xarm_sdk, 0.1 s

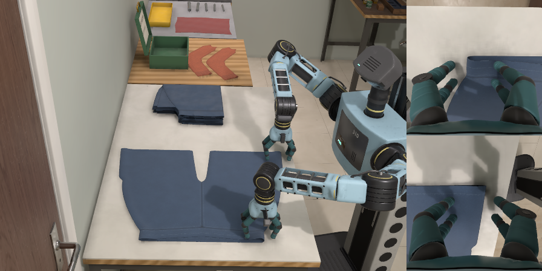R 323 -140 823, 0 0 -100, -98 21 0, 67, tips 19 -41 131, 19 41 131, -19 41 131, -19 -42 131. L 521 234 823, 0 0 -100, 98 -21 0, 65, tips 19 41 131, 19 -40 131, -19 -40 131, -19 41 131. Base. Camera 966 1231 1914, -20 -80 -56, -97 22 3
right.set_servo_cartesian([323.2, -140.2, 823.4, 179.9, -0.1, -102.3])
right.set_gripper_position(506)
right.move_thumb(18.6, -41.4, 131.1)
right.move_index(18.6, 41.4, 131.4)
right.move_middle(-18.6, 41.4, 131.4)
right.move_ring(-18.6, -41.7, 131.4)
left.set_servo_cartesian([520.7, 233.7, 823.5, -179.8, 0.2, 77.9])
left.set_gripper_position(497)
left.move_thumb(18.6, 41.0, 130.9)
left.move_index(18.6, -40.5, 131.1)
left.move_middle(-18.6, -40.4, 131.1)
left.move_ring(-18.6, 41.0, 131.1)
base.move(0.0, 0.0, 0.0)

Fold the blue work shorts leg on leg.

right.set_servo_cartesian([323.0, -141.0, 820.5, 179.9, -0.1, -102.3])
right.move_thumb(18.6, -41.5, 131.6)
right.move_index(18.6, 41.2, 131.4)
right.move_middle(-18.6, 41.2, 131.4)
right.move_ring(-18.6, -41.5, 131.4)
left.set_servo_cartesian([520.6, 231.8, 820.8, -179.8, 0.2, 77.9])
left.set_gripper_position(498)
left.move_thumb(18.6, 41.4, 130.9)
left.move_index(18.6, -40.8, 131.1)
left.move_middle(-18.6, -40.8, 131.1)
left.move_ring(-18.6, 41.3, 131.1)
